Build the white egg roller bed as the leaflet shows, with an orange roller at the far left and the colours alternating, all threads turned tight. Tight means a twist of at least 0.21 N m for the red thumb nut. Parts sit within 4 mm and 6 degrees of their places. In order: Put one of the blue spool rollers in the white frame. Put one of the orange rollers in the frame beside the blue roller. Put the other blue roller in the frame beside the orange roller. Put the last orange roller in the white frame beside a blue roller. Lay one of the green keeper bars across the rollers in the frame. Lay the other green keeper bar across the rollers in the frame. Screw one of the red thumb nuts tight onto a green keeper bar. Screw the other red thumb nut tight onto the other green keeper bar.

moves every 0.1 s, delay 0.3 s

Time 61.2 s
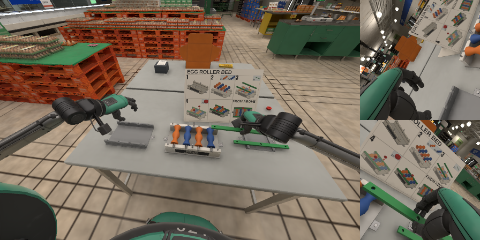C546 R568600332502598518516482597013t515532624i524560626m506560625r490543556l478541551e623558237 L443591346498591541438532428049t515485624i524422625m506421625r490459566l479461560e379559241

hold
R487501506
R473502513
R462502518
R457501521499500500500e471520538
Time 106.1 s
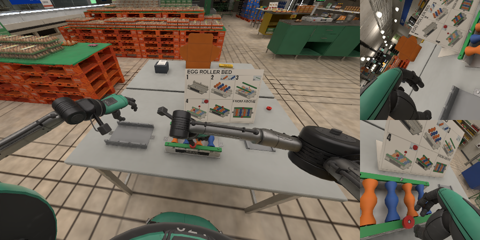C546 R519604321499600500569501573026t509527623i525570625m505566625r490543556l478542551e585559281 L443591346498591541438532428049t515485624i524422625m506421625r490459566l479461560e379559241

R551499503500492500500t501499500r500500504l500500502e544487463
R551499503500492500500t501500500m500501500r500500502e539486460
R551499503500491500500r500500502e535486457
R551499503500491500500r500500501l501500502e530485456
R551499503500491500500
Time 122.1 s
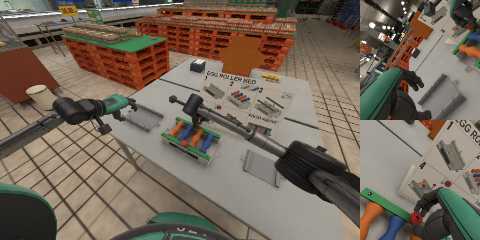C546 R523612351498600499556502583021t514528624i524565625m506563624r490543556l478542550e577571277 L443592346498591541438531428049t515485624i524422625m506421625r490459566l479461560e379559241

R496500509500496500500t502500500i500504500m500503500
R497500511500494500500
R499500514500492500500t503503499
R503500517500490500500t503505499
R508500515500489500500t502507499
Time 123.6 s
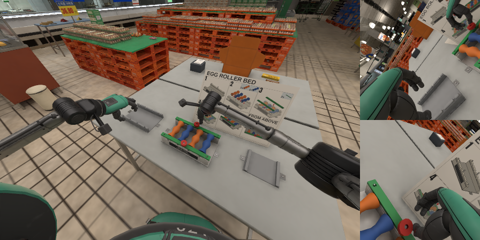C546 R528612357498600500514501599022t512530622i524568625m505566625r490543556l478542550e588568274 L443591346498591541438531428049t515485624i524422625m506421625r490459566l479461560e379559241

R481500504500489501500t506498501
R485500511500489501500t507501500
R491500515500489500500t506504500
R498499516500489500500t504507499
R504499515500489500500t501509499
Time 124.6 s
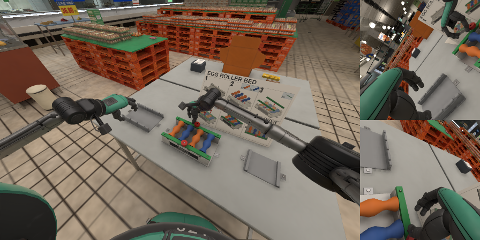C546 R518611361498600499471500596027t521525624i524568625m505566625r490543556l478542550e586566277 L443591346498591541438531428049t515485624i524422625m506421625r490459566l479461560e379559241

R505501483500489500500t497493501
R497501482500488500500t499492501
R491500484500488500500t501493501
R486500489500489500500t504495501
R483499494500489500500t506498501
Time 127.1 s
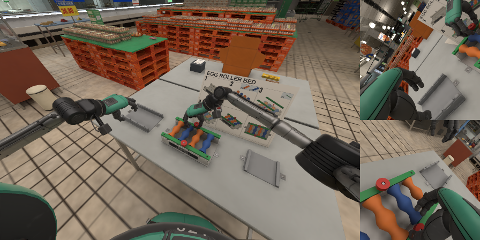C546 R516612349498600499402499520037t516515625i524568625m505566625r490543556l478542550e586564278 L443591346498591541438531428049t515485624i524422625m506421625r490459566l479461560e379559241

R506499515501488500500t491505499
R512500511500488500500t492500500
R516500504500489500500t493497500
R517500497500489500500t496495501
R518500492500489499500t499495501
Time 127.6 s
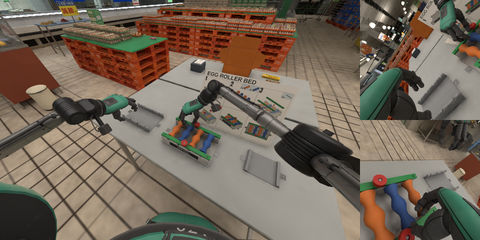C546 R513612354498600500400498499021t518531623i524568625m505566625r490543556l478542550e575561284 L443592346498591541438531428049t515485624i524422625m506421625r490459566l479461560e379559241

R516500489500490499500t501495501
R509500492500494500500t504495501
R503499497t504498501m500501500
Rt503500500m500502500r500499502l500499501
Rt502501500i500501500m501503500r500498506l501498505
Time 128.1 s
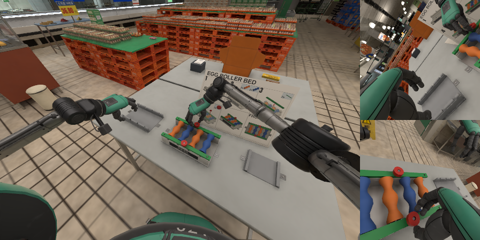C546 R522612353499600500402499478027t510526623i524568625m505566625r490543556l478542550e574559284 L443592346498591541438531428049t515485624i524422625m506421625r490459566l479461560e379559241

Rr500499505l500498504
Rr500499503l501499506
R498500495r500498503
R494500487500499500500t501500500i499500500r500498503l501500504
R490500484r500500502l500500502
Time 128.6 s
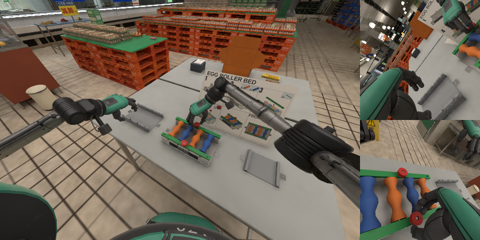C546 R522612352498600500403498477030t514524624i524569625m506569625r490541561l478540554e575560284 L443592346498591541438531428049t515485624i524422625m506421625r490459566l479461560e379559241

R485500487r500500502
R482499494t501506500m500500501r500501501
R481500501r500501501e489496505
R484500509t497509499
R489499515t494508499r500500501
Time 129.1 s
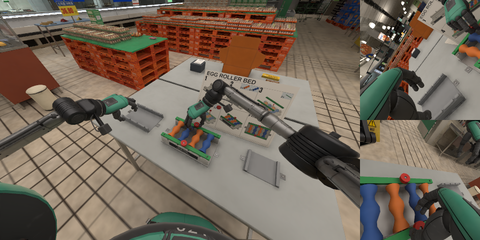C546 R518612347499600500403499476036t516518625i523569625m506569625r490540564l479539559e578562282 L443591346498591541438531428049t515485624i524422625m506421625r490459566l479461560e379559241

R498500518t492503499
R507501517t493499500
R512500512t497496500
R516500505t499495501
R517499498t501494501
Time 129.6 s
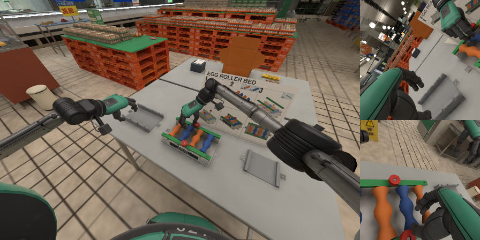C546 R513612351498600499403498476024t516530624i523569625m506569626r490540566l479539559e570559286 L443592346498591541438531428049t515485624i524422625m506421625r490459566l479461560e379559241

R516500491t503494501
R510500486t505495501
R503500482t507497501
R495500483t508500501
R487500486t507503500
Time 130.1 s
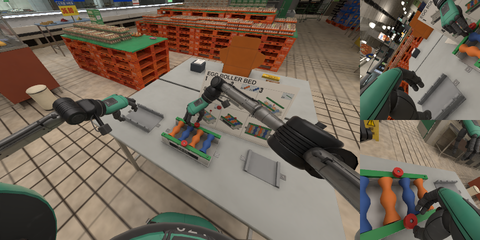C546 R520612353498600500403498476030t509525624i523569625m506569626r490540566l479539559e572559285 L443592346498591541438531428049t515485624i524422625m506421625r490459566l479461560e379559241

R482500493t504506499
R482500502t501506499
R485500509t498507499
R490500514t495507499
R498500517
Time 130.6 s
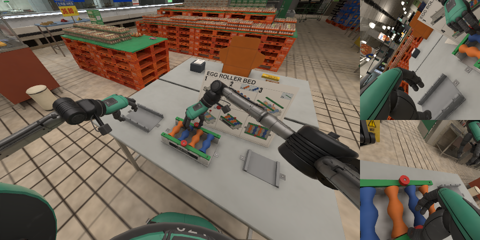C546 R517612347499600500403499476036t519519625i523569625m506569626r490540566l479539559e577562282 L443592346498591541438531428049t515485624i524422625m506421625r490459566l479461560e379559241

R506500517t491499500
R514500515t492496501
R520501512t493493501
R522501503t497491501
R519500491t500493501
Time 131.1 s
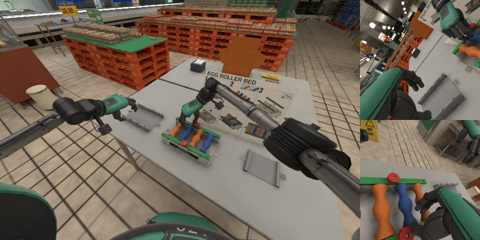C546 R513612353498600499403498476022t518532623i523569625m506569626r490540566l479539559e568559286 L443592346498591541438531428049t515485624i524422625m506421625r490459566l479461560e379559241

R513499487t503498501e528507492
R505499492
hold
hold
hold
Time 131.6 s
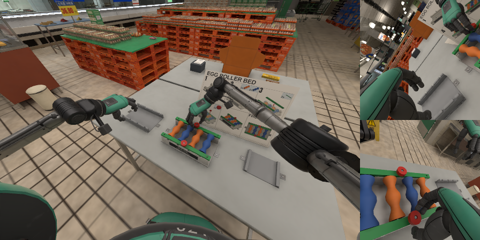C546 R522612352498600500403498476031t513523624i523569625m506569626r490540566l479539559e574559285 L443591346498591541438531428049t515485624i524422625m506421625r490459566l479461560e379559241

hold
R501500500500501500500t501504500i500498501m500496500
Rt501506500i500496501m500494500
Rt500506500i500495500m500494500
R499500500500502500500t500501499i500493499m500499499
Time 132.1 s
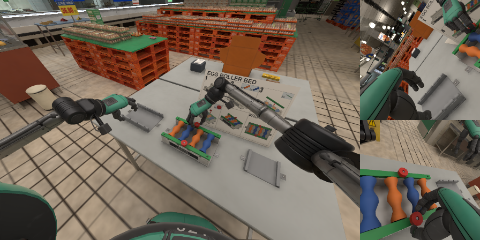C546 R522612352498600500403498476030t514524625i523569625m506569626r490540566l479539559e575559284 L443591346498591541438531428049t515485624i524422625m506421625r490459566l479461560e379559241

R500500500500509500500t501508498i500495499m500496498
R501500500500519500500t502522493i499491497m499490496r500500498l500500498
R501500501500533500500t503528491i498489496m499488495r500500497l501500497
R501500500500545500500t503526491r500500497
R501500500501549500500t503527491i498488496m500487495r500500497l501501497e536505477
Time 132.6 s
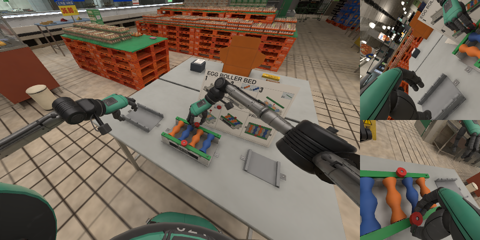C546 R522612352499600500402498482024t515526625i524564626m507565625r490540566l479539559e577560283 L443591346498591541438531428049t515485624i524422625m506421625r490459566l479461560e379559241

R501500500500548500500t503530488i498485495m500485494r500500497
R501500500500547501500t504533486i497483494m499483493r500500497l500500498e516506486
R500500500500547501500r500500497l500500498
R500500500500549500500l500500498
R500500500500551500500r500501498l500501498
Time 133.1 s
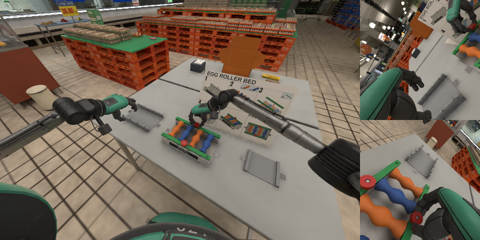C546 R523613352499600499418500557021t515529624i525565625m507565625r490540561l479540555e594564273 L443592346498591541438531428049t515485624i524422625m506421625r490459566l479461560e379559241

R500500500500552500500
R501500500500552499500e469510512
R501500500500549499500r499501499l500501499
R502499500500543499500
R501499500500539500500
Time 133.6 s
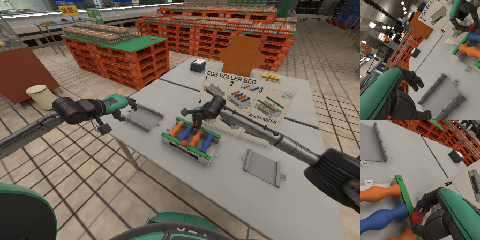C546 R523613352497600499495501600020t513530624i524565625m505564625r491541558l479541552e591571271 L443591346498591541438531428049t515485624i524422625m506421625r490459566l479461560e379559241

R501499500500537500500t507532486r500501499e465499511
R501499500499537499500
R501499499499537499500
R502499498500528500500t510532486m501483492r500501499
R502499498500513500500
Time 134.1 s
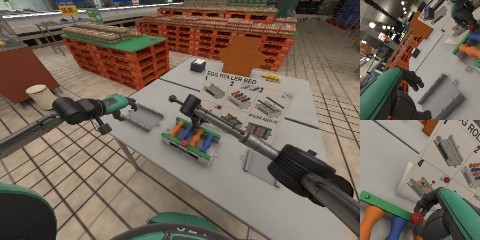C546 R523613351497600500569502573019t512530624i524564625m505564625r490542557l478542551e572574277 L443592346498591541438531428049t515485624i524422625m506421625r490459566l479461560e379559241

hold
Rt513533486i496483494
hold
R501499499499505500500
R501499498499514500500t514533486e489494505
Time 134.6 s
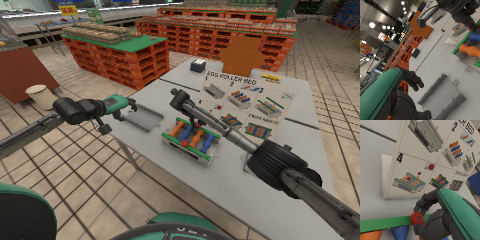C546 R523614351498600500591502541019t510530624i525564625m507564626r490543556l478542551e561573279 L443592346498591541438531428049t515485624i524422625m506421625r490459566l479461560e379559241

R500499498500519500500e488485510
R499499500500520500500e491475514
R500499500500516501500t515533486i496482493e493478512
Rt517533485
hold
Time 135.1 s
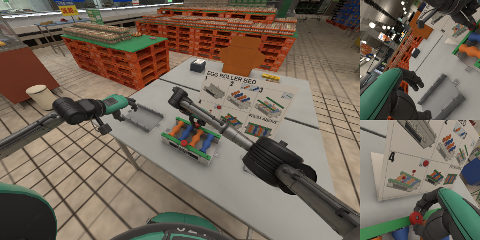C546 R523614351498600500597502525018t510530624i525564625m508563625r490543556l478542551e557570282 L443592346498591541438531428049t515485624i524422625m506421625r490459566l479461560e379559241

R500499500500501500500t519533485
hold
hold
R500499500500506500500t520534484e496493503
R500499500500515500500e489485507
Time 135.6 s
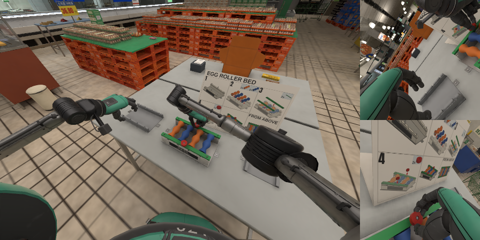C546 R522614351498600500599502511018t509530623i524563625m508563625r490543556l478542551e555564285 L443592346498591541438531428049t515485624i524422625m506421625r490459566l479461560e379559241

R499499500500520500500e482482507
R499499500500522500500e479483505
R500499500500517501500
R500499500
hold
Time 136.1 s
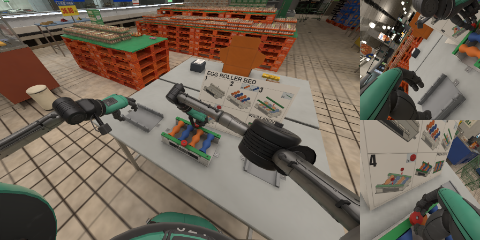C546 R522613351498600500600502494018t510531624i524563625m508563625r490543556l478542551e551559287 L443591346498591541438531428049t515485624i524422625m506421625r490459566l479461560e379559241

hold
Rt518533486i496482493
Rt511516496i498491497m498492497
R500499500500500500500t501500500i500501500m500499500e501494502
R500499500500495500500t501499500m500501500e506493503
R500499500500487500500t501499500i500502500m501502500e515494504
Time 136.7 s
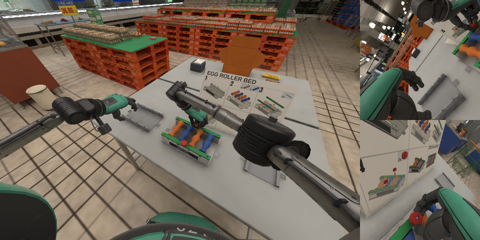C546 R522613351498600501598502481018t508531623i524563625m508564625r490543556l478542551e548557287 L443591346498591541438531428049t515485624i524422625m506421625r490459566l479461560e379559241

R500499501500471500500t502498500i500502500e533489505
R501500501499456500500t501497500i500503500m500503500
R502501499499449500500t504492500i499507500m499507499r500499502l500500502e551489499
R501500499499448501500t506493500i499505500m499507499r500498506l501498505
R501499499499448501500t505496501i499502500m499503500r500499504l500499503
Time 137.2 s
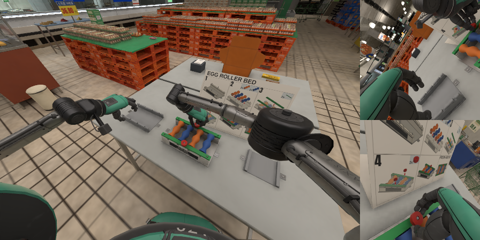C546 R522613351498600501599502513025t509527624i525567625m508567626r490543556l478542551e556553289 L443592346498591541438531428049t515485624i524422625m506421625r490459566l479461560e379559241

R500499500500448500500t503500501m499499501r500499503l500498505
R500500500501448500500r500498503
R500500500500448501500t500502500r500498503l501499503
R500499501500448501500t500501500r500499503l501500502e533491484
R500499501500449501500
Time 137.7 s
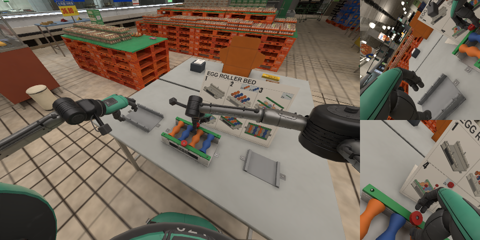C546 R523613351499600499543501590036t515521625i524572625m507572626r490541561l478540557e582548285 L443592346498591541438531428049t515485624i524422625m506421625r490459566l479461560e379559241

R500499501500455501500
R500499502500461501500r500501501
R500499502500468501500
R500499502500481501500r500501501
R500499502
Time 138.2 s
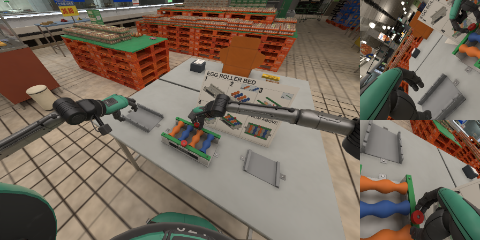C546 R523613352500600499454501589035t515522625i524571625m506572626r490539565l479539559e598544278 L443592346498591541438531428049t515485624i524422625m506421625r490459566l479461560e379559241

hold
hold
Rt500504500i500496500m500496500
R500500500500501501500t500506500i500495500m500494500
Rt500506500i500495500m500494500
R500499500500502500500t500502500i500495500m500494500
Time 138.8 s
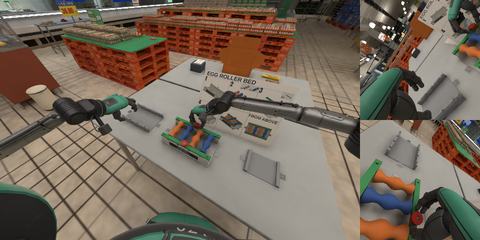C546 R523613352499600499435500576035t515522625i524571625m506572626r490540566l479539559e598544278 L443592346498591541438531428049t515485624i524422625m506421625r490459566l479461560e379559241

R500499500500509500500t500500499i500495500m500494500
R500500500500518500500t501507498i500497499m500496498e500496501
R501500499500525499500t502521494i499492497m499491495r500500498l500500498
R501500499500529499500t504533488i498487495m499486492r500500497
R501499500500531500500m499483492l501500497
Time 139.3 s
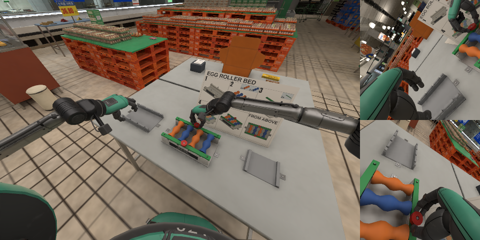C546 R522613352498600499440499580025t514525625i524565626m507565627r490540566l479539559e599544278 L443592346498591541438531428049t515485624i524422625m506421625r490459566l479461560e379559241

R502499500500532500500t508532487i497486495m499481491r500500497e488504507
R502499500500533500500t511531487r500500497l501501498
R502499501500531499500t513530488i496486495m498480491r500500497l500500498
R503499500500520499500t516530488r500500497l500500498
Rt517531488m499483493l500500498
